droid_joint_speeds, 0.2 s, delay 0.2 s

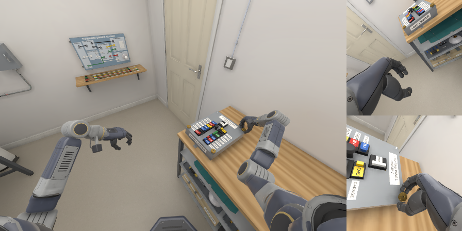R joints 32 48 12 55 16 -73 -43, 590 -499 81, 0 0 -100, 100 -1 0, 30, tips 15 24 124, 24 69 125, 6 69 126, -10 40 66, -21 39 59. L joints 65 44 -62 99 66 -86 -36, 470 240 138, 0 0 -100, -62 78 0, 35, tips 15 -22 125, 24 -72 125, 6 -72 125, -10 -41 65, -21 -39 59. Torso joints 655. Base. Head -3 43. Camera 117 -5 672, 73 -4 -68, -5 -100 0

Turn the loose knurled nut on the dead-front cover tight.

[0.00, 0.00, 0.00, 0.00, 0.00, 0.00, 0.00, 0.82, 0.000, 0.006, 0.000, 0.000, -0.010, 0.000, 0.000, -0.012, 0.000, 0.000, 0.000, 0.000, 0.000, 0.000, 0.000, 0.00, 0.00, 0.00, 0.00, 0.00, 0.00, 0.00, 0.64, 0.000, 0.000, 0.000, 0.000, 0.000, 0.000, 0.000, 0.000, 0.000, 0.000, 0.000, 0.000, 0.000, 0.000, 0.000, 0.000, 0.000, 0.000, 0.00, 0.00, 0.00]
